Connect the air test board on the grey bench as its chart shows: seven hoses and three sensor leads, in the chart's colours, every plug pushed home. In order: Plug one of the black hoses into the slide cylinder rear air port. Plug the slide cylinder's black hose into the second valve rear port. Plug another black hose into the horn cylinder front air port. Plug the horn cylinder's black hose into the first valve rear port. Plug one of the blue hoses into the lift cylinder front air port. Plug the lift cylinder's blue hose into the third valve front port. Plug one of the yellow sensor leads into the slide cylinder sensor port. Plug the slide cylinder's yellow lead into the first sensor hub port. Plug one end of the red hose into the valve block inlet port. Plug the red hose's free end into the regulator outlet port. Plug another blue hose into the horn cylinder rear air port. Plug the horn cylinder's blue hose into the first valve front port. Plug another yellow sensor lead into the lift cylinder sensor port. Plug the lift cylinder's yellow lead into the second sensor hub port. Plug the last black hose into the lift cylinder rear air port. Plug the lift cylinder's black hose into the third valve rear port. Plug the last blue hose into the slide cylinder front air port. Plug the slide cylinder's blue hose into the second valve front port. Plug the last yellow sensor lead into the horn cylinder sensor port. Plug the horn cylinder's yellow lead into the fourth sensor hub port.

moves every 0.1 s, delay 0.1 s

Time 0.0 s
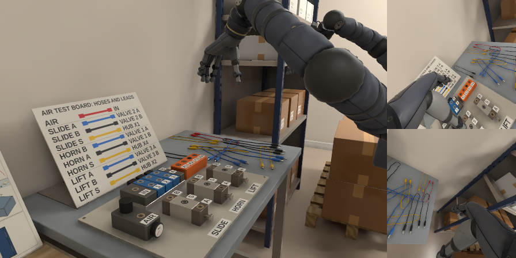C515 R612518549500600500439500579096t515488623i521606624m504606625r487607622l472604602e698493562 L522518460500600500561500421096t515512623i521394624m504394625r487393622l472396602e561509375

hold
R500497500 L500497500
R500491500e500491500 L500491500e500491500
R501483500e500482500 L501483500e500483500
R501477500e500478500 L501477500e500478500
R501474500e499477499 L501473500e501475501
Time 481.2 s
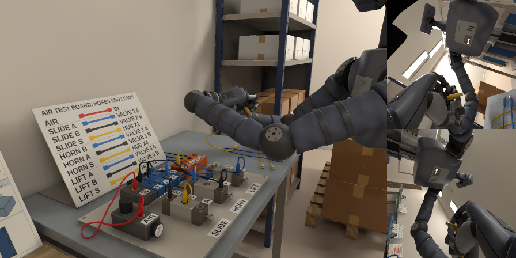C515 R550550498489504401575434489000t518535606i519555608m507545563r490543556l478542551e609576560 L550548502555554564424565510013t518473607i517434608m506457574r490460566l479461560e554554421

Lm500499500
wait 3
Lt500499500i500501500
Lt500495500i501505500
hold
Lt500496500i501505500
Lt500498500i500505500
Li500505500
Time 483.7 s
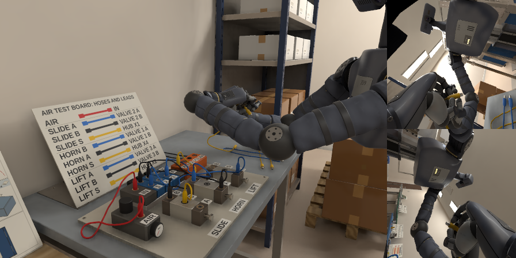C515 R550550497489504401575434489008t518529606i518561607m507545563r490542556l478542551e609576560 L550548502555554564424565510000t518465606i518444609m506456566r491460558l479461553e554554421

Rt500502500i500501500m499500506r500499506l501499503 Lm500499498r499499499l500499499
Rt500501500i500502500m499500506r500500504l501498503
R501500507t500499500r500501503l501499503
R501500518m500500503r500500502 Li503514491r500498499l500499500
R499502524r500500502l500500502 Lt501486492
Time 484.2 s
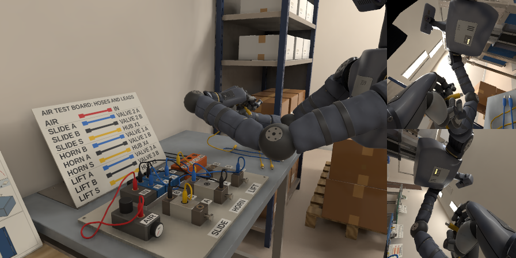C515 R550550499489504401575434489013t518528607i518567608m506544573r490541564l479539557e609576561 L550548502555554564424565510001t518465606i518444609m506455563r490459556l479459551e554554421

R496504524 Li503515490
R496504516r500500501l500500501e499494505 Lt501485492
R498502506
Lt502484491i503516489
hold
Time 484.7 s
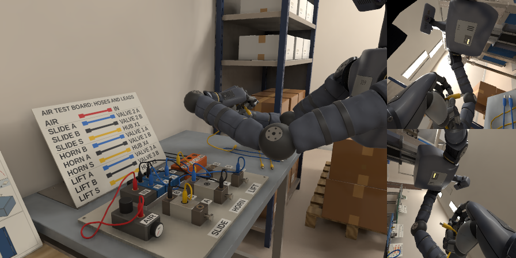C515 R549551508489503401575434489014t517527606i518568608m506544574r490541566l479539559e610574564 L550548502555554564424565510001t518465607i519444609m506455563r490457556l478459551e554554421

Lt502483490i503517488
hold
hold
R501501502502503496500
R502502504505507492500e516504507
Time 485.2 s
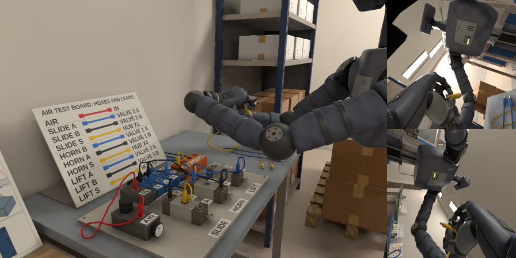C515 R549551508489504401575434489014t517527606i518568608m506544574r490541566l479539559e610574564 L550549502555554564424565510001t518465607i519444609m506455563r490457556l478459551e554554421

R502503506507510490500e521507508
R502503507508511489500e522507507
R501503507508511488500e523506507
R501503506508512488500e523501512
R501503506508512488500
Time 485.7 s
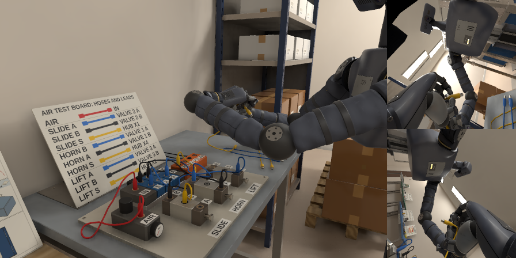C515 R549554512474520406557424468014t517527606i518568608m506544574r490541566l479539559e620577568 L550548502555554564424565510001t518465607i519444609m506455563r490457556l478459551e554553421

R502503507508511488500
R502503507508511488500
R501503506508512489500
R501503506508512489500
R501503506508511488500
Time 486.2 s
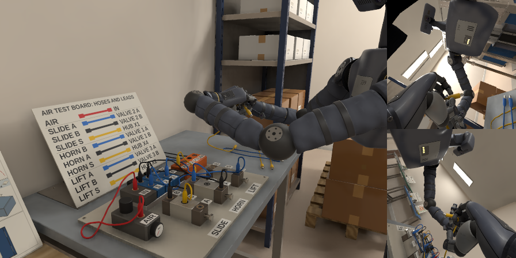C515 R549556516461542418529421446014t517527606i518568608m506544574r490541566l479539559e633573577 L550548502555554564424565510001t518465607i519444609m506455563r490457556l478459551e554554421

R500503506508511488500
R500503506508511488500
R500503505509512488500
R500503505509512488500
R501502506508511489500e510471517
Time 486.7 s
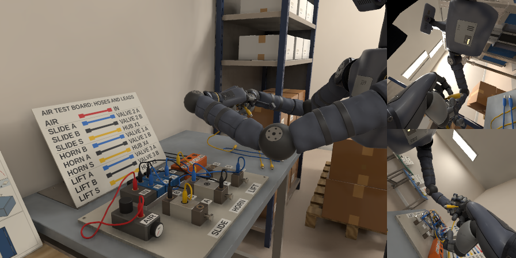C515 R549559520457563436497428431014t517527606i518568608m506544574r490541566l479539559e641563586 L550549502555554564424565510001t518465607i519444609m506455563r490457556l478459551e554554421

R500502506508511489500
R500503505508512488500
R500503505508512488500
R499503506508511488500
R499503506508511488500
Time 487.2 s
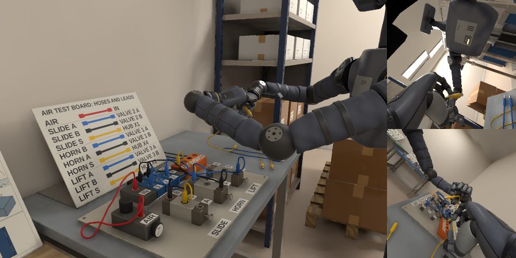C515 R549561523462581456466444425014t517527606i518568608m506544574r490541566l479539559e645547594 L550548502555554564424565510001t518465607i519444609m506455563r490457556l478459551e554554421

R499504505509512488500
R499504505509512488500
R499503505508511488500
R499504505508511488500
R498504506508512488500
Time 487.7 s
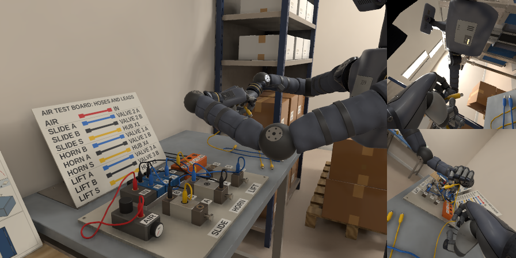C515 R549564527475594477440467428014t517527606i518568608m506544574r490541566l479539559e642539596 L550548502555554564424565510001t518465607i519444609m506455563r490457556l478459551e554554421

R498504506508513489500
R499505508507513490500
R499507509506514490500
R499508511505516492500
R499509512504517494500
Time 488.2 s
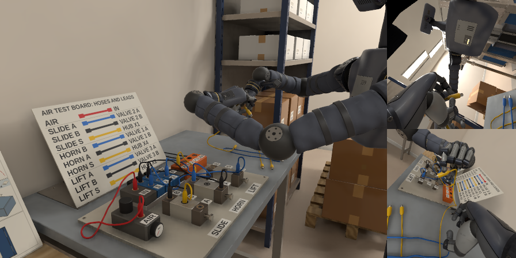C515 R549567532493600494419491443014t517527606i518568608m506544574r490541566l479539559e634540595 L550548502555554564424565510001t518465607i519444609m506455563r490457556l478459551e554554421

R499510514503517495500
R500510515502518497500
R500511516501518498500
R500511516500518499500
R500511516500519500500
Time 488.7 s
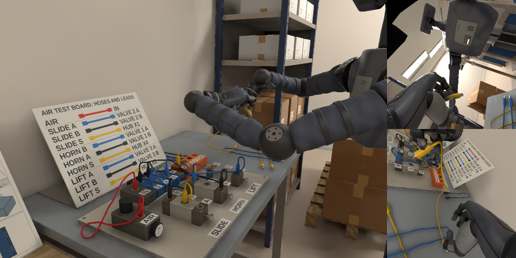C515 R549573541500600500404500473014t517527606i518568608m506544574r490541566l479539559e635540595 L550548502555554564424565510001t518465607i519444609m506455563r490457556l478459551e554554421

R500511516501518500500
R500510516501518500500
R500511516500519500500
R500511516500519500500
R500512516501518500500
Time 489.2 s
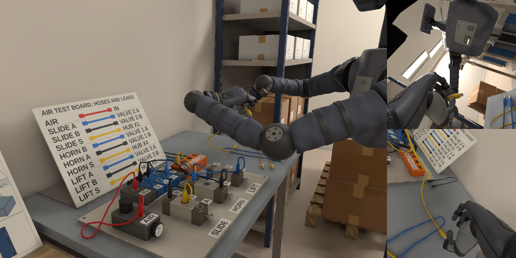C515 R549579550500600499400500509014t517527606i518568608m506544574r490541566l479539559e638541595 L550548502555554564424565510001t518465607i519444609m506455563r490457556l478459551e554554421

R500518515501516500500
R500525512500514500500
R500529507500508500500
R500529503
R500518500
